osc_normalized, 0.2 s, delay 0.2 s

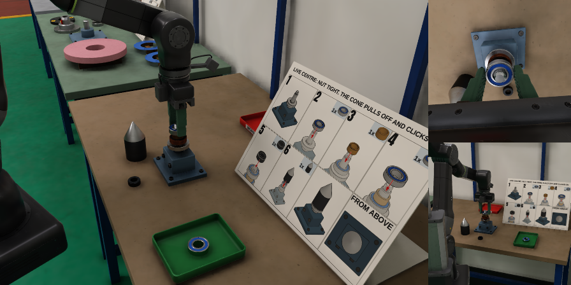R 444 -228 123, 0 0 -100, -39 -92 0, 42. Base. Camera -135 -875 595, 63 58 -51, 68 -74 0

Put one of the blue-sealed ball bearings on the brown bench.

[0.002, -0.001, 0.049, 0.000, 0.000, 0.000, 0.45, 0.000, 0.000, 0.000]
